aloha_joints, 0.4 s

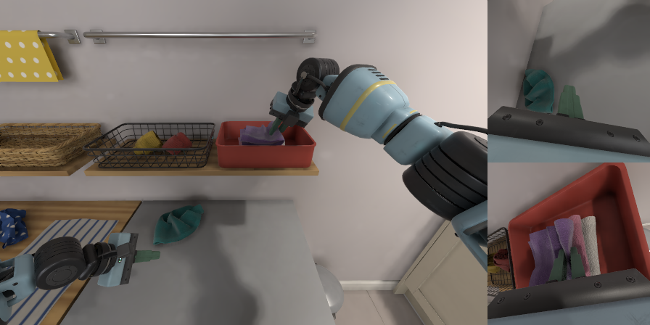R joints 114 12 -72 44 -96 76 36, 712 -100 400, 45 33 -83, 1 -93 -36, 9. L joints 61 70 -65 118 67 -34 -54, 477 254 119, 52 -51 -68, -79 0 -61, 0. Torso joints 486. Base. Head 0 30. Camera 145 0 614, 87 0 -50, 0 -100 0
[1.058, 1.226, -1.142, 2.052, 1.172, -0.597, -0.936, 0.00, 1.991, 0.216, -1.256, 0.772, -1.672, 1.330, 0.635, 0.09, 0.486, 0.000, 0.000, 0.000, 0.000, 0.523]

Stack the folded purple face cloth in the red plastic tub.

[1.058, 1.226, -1.141, 2.052, 1.172, -0.597, -0.935, 0.00, 1.983, 0.240, -1.243, 0.789, -1.661, 1.325, 0.634, 0.05, 0.486, 0.000, 0.000, 0.000, 0.000, 0.526]
